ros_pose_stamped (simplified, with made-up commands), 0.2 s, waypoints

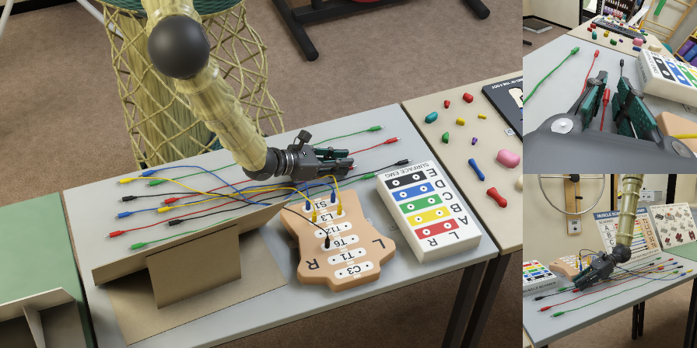R 614 -275 36, 61 71 -35, 76 -65 0, 20. Camera 1133 -1498 1464, -35 57 -74, 86 50 -2
pose: {position: {x: 0.6142, y: -0.2752, z: 0.0358}, orientation: {x: -0.745, y: -0.343, z: -0.520, w: 0.238}}
gripper: {position: 0.0198}

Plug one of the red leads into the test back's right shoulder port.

pose: {position: {x: 0.6163, y: -0.2733, z: 0.0314}, orientation: {x: -0.746, y: -0.343, z: -0.519, w: 0.237}}
gripper: {position: 0.0193}
